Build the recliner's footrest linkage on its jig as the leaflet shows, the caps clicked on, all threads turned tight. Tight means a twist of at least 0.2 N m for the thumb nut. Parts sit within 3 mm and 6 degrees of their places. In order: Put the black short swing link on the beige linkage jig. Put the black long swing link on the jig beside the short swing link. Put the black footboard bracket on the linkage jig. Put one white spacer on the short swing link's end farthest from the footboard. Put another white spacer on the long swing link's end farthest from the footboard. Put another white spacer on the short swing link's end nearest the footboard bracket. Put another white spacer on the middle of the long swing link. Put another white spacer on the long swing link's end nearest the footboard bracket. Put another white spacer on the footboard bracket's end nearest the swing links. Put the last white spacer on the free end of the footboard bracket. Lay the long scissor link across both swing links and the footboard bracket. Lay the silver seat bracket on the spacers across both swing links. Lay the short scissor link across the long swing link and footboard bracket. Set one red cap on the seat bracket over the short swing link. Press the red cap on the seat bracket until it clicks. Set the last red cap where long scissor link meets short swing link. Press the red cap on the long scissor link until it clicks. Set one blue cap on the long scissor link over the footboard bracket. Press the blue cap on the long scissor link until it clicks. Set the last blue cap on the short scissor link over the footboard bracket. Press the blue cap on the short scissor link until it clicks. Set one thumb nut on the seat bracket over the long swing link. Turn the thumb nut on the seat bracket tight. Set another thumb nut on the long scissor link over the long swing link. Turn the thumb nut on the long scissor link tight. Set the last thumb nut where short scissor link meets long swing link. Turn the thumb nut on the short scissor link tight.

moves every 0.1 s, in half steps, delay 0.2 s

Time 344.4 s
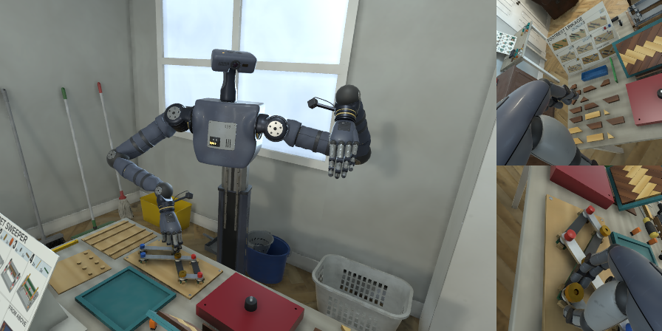C518 R436669502499600500547500412031t515523624i524570625m506569625r490540566l479539560e358601566 L564562451500600500527500596096t515512623i521394624m504394625r487393622l472396602e609567520

Ri500495500m500495500
Rt500504500i500499500m500500499
Rm500501500
Rt500499500i500499500m500499500
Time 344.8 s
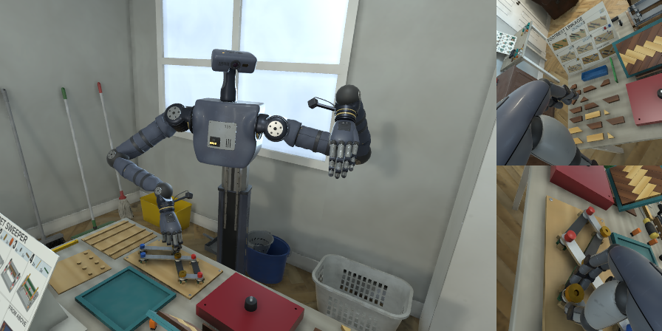C518 R436669502500600500547500412022t515528624i524566626m506566625r490540566l479539560e358601566 L564562451500600500527500596096t515512623i521394624m504394625r487393622l472396602e609567520

Rt501509497i499493498m500494498r500500499l500500499
Rt502519493i498488496m500489496r500500497l500500497
R500500502500506500500t501516495i498490497m500491497l501500497
R500500502500520500500t501519494i498489497m499491497r500500497e508512506
R500500502500530500500t502522492i498487496m499489496r500500497l501501497
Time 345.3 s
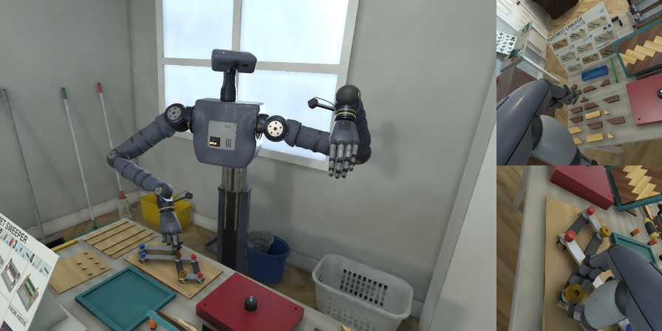C518 R436669502500600500547500412018t516531623i524564625m506564625r490540564l479539558e358602567 L564562451500600500527500596096t515512623i521394624m504394625r487393622l472396602e609567520

R500500502500534500500t504523492
R500500502500536500500t506526490i498485495m500487494r500500497l500500498
R500500502500538500500t507529488i497484494m500485493r500500497l500500498
R500500502500538500500t509531486i496483493m500483492l500500498
